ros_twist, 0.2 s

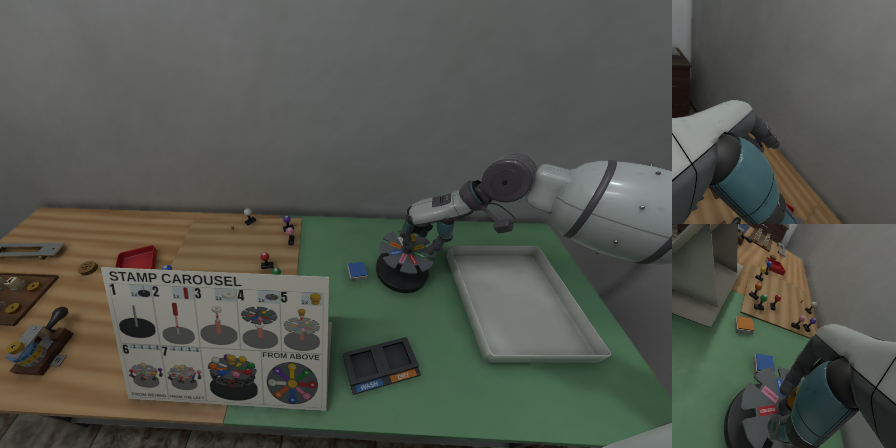R 565 -323 154, 1 0 -100, 54 84 0, 16, tips 21 31 153, 23 81 154, 9 54 89. L 534 505 559, 54 -55 -64, -69 -72 5, 83, tips 21 14 152, 22 -126 154, 8 -54 93. Base. Head -13 45. Camera 175 -17 679, 69 -16 -71, -22 -97 0

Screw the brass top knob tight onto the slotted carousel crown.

right_twist: {linear: {x: 0.110, y: 0.029, z: -0.001}, angular: {x: 0.02, y: 0.00, z: 0.35}}
right_gripper: {position: 0.017}
right_thumb: {thumb_x: 0.000, thumb_y: 0.000, thumb_z: 0.000}
right_index: {index_x: -0.001, index_y: 0.009, index_z: 0.003}
right_middle: {middle_x: 0.000, middle_y: 0.000, middle_z: 0.015}
left_twist: {linear: {x: 0.000, y: 0.000, z: 0.000}, angular: {x: 0.00, y: 0.00, z: 0.00}}
left_gripper: {position: 0.084}
left_thumb: {thumb_x: 0.000, thumb_y: 0.000, thumb_z: 0.000}
left_index: {index_x: 0.000, index_y: 0.000, index_z: 0.000}
left_middle: {middle_x: 0.000, middle_y: 0.000, middle_z: 0.000}
cmd_vel: {linear: {x: 0.000, y: 0.002}, angular: {z: 0.00}}
head: {pan: 0.00, tilt: 0.00}
